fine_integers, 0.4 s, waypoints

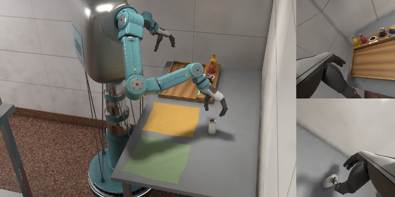R 303 -548 131, 0 0 -100, 57 -82 -1, 57, tips 15 11 124, 21 82 126, 4 83 125. L 360 81 167, 1 0 -100, -100 0 -1, 96, tips 15 12 123, 21 -106 124, 4 -106 125. Base. Camera -513 -1673 1147, 32 76 -57, 91 -42 -3
30298,-54790,13134,-29929,-9385,20,5679,1467,1065,12444,2133,8236,12561,432,8252,12547,35995,8050,16696,-22148,22145,-109,9600,1518,1198,12310,2120,-10567,12424,406,-10621,12529,0,0,0

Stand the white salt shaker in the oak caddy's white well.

30347,-54603,7494,-29943,-9397,8,5698,1471,1045,12444,2129,8257,12562,437,8261,12544,35993,8045,16695,-22148,22145,-108,9600,1518,1198,12310,2120,-10567,12423,406,-10621,12529,14,15,0
